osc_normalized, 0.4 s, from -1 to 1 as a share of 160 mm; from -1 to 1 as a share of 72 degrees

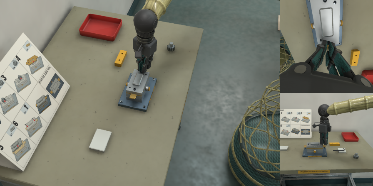R 825 15 98, 1 -1 -100, 74 -68 1, 8. Camera 931 1039 1132, -5 -65 -76, -100 8 0

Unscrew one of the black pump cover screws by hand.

[0.093, -0.028, 0.002, 0.002, 0.005, 0.616, 1.00]
